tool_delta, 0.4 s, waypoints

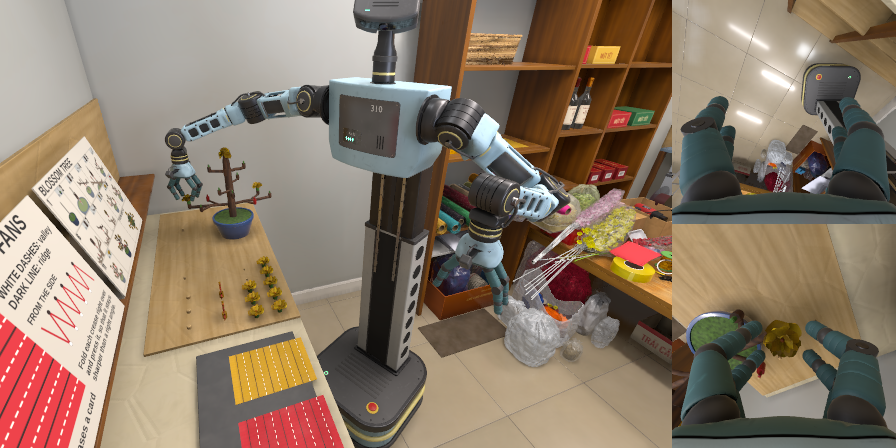R -570 545 1246, 0 100 0, -99 0 15, 44, tips 19 -30 131, 19 30 131, -19 30 131, -19 -30 131. L 294 465 587, 0 100 0, -76 0 65, 112, tips 19 66 131, 19 -66 131, -19 -66 131, -19 66 131. Base. Camera 751, 1 47 88, 100 -2 0

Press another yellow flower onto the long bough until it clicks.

R545473439500500491501t500500500i500501500m500500500r500500500 L500500500 B500500500
